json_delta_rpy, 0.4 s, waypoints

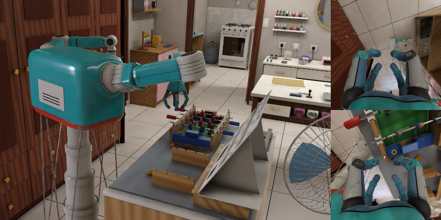R 273 -363 183, 1 0 -100, -71 -70 -1, 44, tips 0 -29 123, 29 0 123, 0 29 123, -29 0 123. L 467 293 166, -1 0 -100, 71 -70 -1, 33, tips 0 23 123, 23 0 123, 0 -23 123, -24 0 123. Base. Camera -883 -1252 675, 73 60 -33, 64 -76 4

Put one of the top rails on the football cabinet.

{"right": {"position": {"x": 0.1, "y": -0.2, "z": 0.0}, "thumb": {"thumb_x": 0.0, "thumb_y": -0.2, "thumb_z": -0.1}, "index": {"index_x": -0.1, "index_y": 0.0, "index_z": 0.1}, "middle": {"middle_x": 0.0, "middle_y": -0.1, "middle_z": 0.0}, "ring": {"ring_x": -0.5, "ring_y": 0.0, "ring_z": 0.1}}, "left": {"position": {"x": 1.1, "y": -0.4, "z": -0.4}, "thumb": {"thumb_x": 0.0, "thumb_y": -0.1, "thumb_z": 0.1}, "index": {"index_x": -0.4, "index_y": 0.0, "index_z": 0.0}, "middle": {"middle_x": 0.0, "middle_y": -0.1, "middle_z": 0.0}, "ring": {"ring_x": 0.1, "ring_y": 0.0, "ring_z": 0.0}}, "base": {"forward": 52.7, "left": -3.3, "turn_left": 6.9}}
